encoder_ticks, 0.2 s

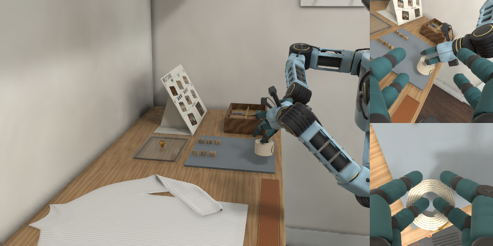R joints 96 7 -106 109 -121 90 30, 441 19 119, 57 -14 -81, -24 -97 0, 19, tips 19 -18 131, 19 18 131, -19 10 129, -19 -11 129. L joints -7 25 40 130 -71 91 -109, 373 249 280, 42 -89 -20, -79 -46 41, 59, tips 19 38 131, 19 -38 131, -19 -38 131, -19 38 131. Torso joints 728. Base. Camera 200 1466 629, 34 -89 -30, -94 -35 0
3140,2126,836,3291,668,3075,2394,19,19,-18,131,19,18,131,-19,10,129,-19,-11,129,1967,2331,2509,3527,1244,3087,806,59,19,38,131,19,-38,131,-19,-38,131,-19,38,131,728,0,0,2048

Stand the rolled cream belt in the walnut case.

3146,2125,843,3291,676,3081,2390,19,19,-18,131,19,18,131,-19,40,134,-19,-41,134,1967,2331,2509,3527,1244,3087,805,60,19,37,131,19,-38,131,-19,-38,131,-19,38,131,728,0,0,2048
